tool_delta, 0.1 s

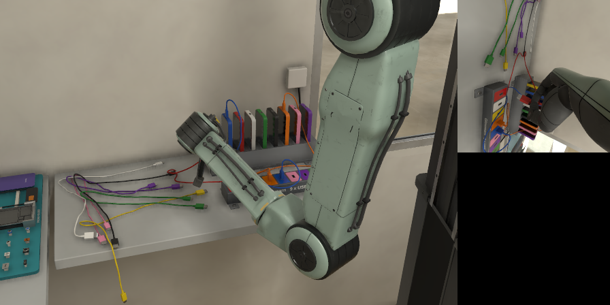R -4 621 1166, 66 53 53, -67 11 73, 0, tips 23 49 129, 25 62 131, 8 54 75, -14 51 67. Camera 1612, 0 47 88, 100 1 0

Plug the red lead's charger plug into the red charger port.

R505501523511489520500t505529478i507472476m500500499r500500500
